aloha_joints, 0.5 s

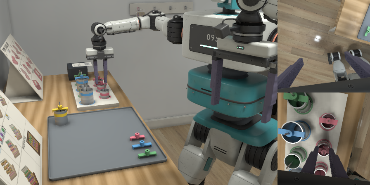R joints 89 121 -94 104 -91 86 -83, 185 -626 871, 0 0 -100, -91 41 0, 32. L joints 111 58 -82 117 -68 107 -117, 362 247 1056, 0 0 -100, 0 -100 0, 128. Torso joints 328. Base. Camera 991 607 1351, -61 -71 -35, -76 65 -1
[1.940, 1.011, -1.438, 2.045, -1.179, 1.866, -2.035, 1.00, 1.561, 2.115, -1.638, 1.808, -1.586, 1.497, -1.453, 0.25, 0.328, 0.000, 0.000, 0.000]

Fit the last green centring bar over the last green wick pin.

[1.940, 1.011, -1.438, 2.045, -1.180, 1.866, -2.035, 1.00, 1.544, 2.117, -1.516, 1.859, -1.550, 1.599, -1.404, 0.25, 0.328, 0.000, 0.000, 0.000]
